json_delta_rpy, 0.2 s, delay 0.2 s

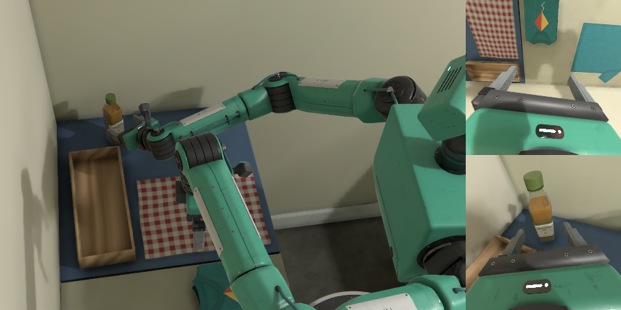R 772 -519 110, 56 -71 -42, -79 -62 0, 82. L 573 39 433, 0 0 -100, 0 100 0, 110. Base. Camera 612 797 1554, -8 -64 -77, -100 6 6

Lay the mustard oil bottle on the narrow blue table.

{"right": {"position": {"x": 12.0, "y": -15.6, "z": -9.8}}}
